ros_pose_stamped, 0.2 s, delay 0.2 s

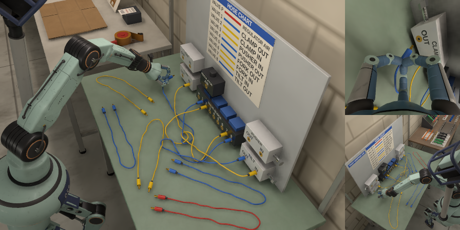R 475 557 52, 64 31 -71, 71 -59 38, 2, tips 0 -9 133, 6 4 130, -8 7 134. Base. Camera 485 -798 1105, 1 72 -70, 100 -2 0
pose: {position: {x: 0.4751, y: 0.5574, z: 0.0517}, orientation: {x: 0.806, y: 0.452, z: 0.382, w: 0.022}}
gripper: {position: 0.0016}
thumb: {thumb_x: 0.0000, thumb_y: -0.0088, thumb_z: 0.1333}
index: {index_x: 0.0060, index_y: 0.0036, index_z: 0.1297}
middle: {middle_x: -0.0075, middle_y: 0.0073, middle_z: 0.1338}
base: {forward: 0.0000, left: 0.0000, turn_left: 0.000}

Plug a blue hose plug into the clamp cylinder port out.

pose: {position: {x: 0.4909, y: 0.5688, z: 0.0437}, orientation: {x: 0.835, y: 0.388, z: 0.387, w: 0.044}}
gripper: {position: 0.0000}
thumb: {thumb_x: 0.0000, thumb_y: -0.0020, thumb_z: 0.1290}
index: {index_x: 0.0027, index_y: 0.0018, index_z: 0.1278}
middle: {middle_x: 0.0004, middle_y: 0.0002, middle_z: 0.1267}
base: {forward: 0.0001, left: 0.0000, turn_left: 0.000}
